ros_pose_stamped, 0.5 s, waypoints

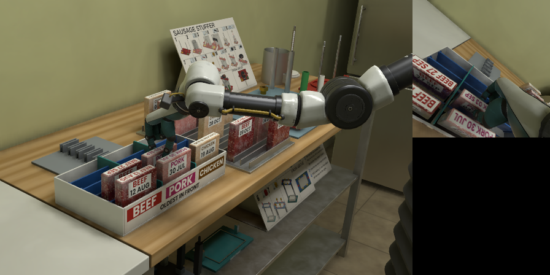R 687 -227 113, -1 1 -100, 87 -50 -2, 8, tips 16 30 124, 15 62 125, 7 45 63, -10 43 56, -22 42 51. Base. Camera 497 906 638, 6 -92 -39, -99 -10 6
pose: {position: {x: 0.6869, y: -0.2271, z: 0.1133}, orientation: {x: -0.866, y: -0.500, z: 0.004, w: 0.007}}
gripper: {position: 0.0081}
thumb: {thumb_x: 0.0158, thumb_y: 0.0305, thumb_z: 0.1242}
index: {index_x: 0.0153, index_y: 0.0623, index_z: 0.1252}
middle: {middle_x: 0.0069, middle_y: 0.0448, middle_z: 0.0626}
ring: {ring_x: -0.0100, ring_y: 0.0433, ring_z: 0.0556}
little: {little_x: -0.0218, little_y: 0.0420, little_z: 0.0513}
base: {forward: 0.0000, left: 0.0000, turn_left: 0.000}

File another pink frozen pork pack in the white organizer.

pose: {position: {x: 0.6886, y: -0.2262, z: 0.1108}, orientation: {x: -0.873, y: -0.488, z: 0.000, w: 0.006}}
gripper: {position: 0.0000}
thumb: {thumb_x: 0.0174, thumb_y: 0.0446, thumb_z: 0.1200}
index: {index_x: 0.0172, index_y: 0.0503, index_z: 0.1219}
middle: {middle_x: 0.0068, middle_y: 0.0450, middle_z: 0.0633}
ring: {ring_x: -0.0101, ring_y: 0.0436, ring_z: 0.0553}
little: {little_x: -0.0214, little_y: 0.0419, little_z: 0.0515}
base: {forward: -0.0007, left: -0.0004, turn_left: 0.000}
